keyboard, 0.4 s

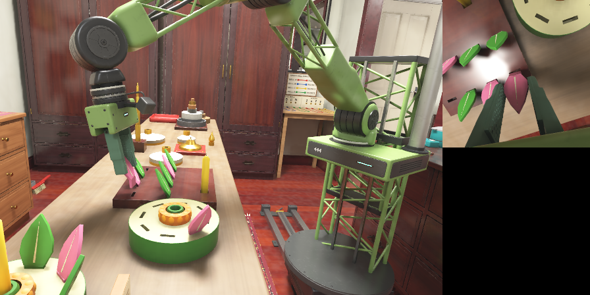R -180 203 545, 20 98 1, -11 3 -99, 34. Base. Camera 1077, 2 25 97, 100 -7 0

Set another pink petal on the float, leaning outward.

> d11 r13 s5 i2 e16 j3 x1
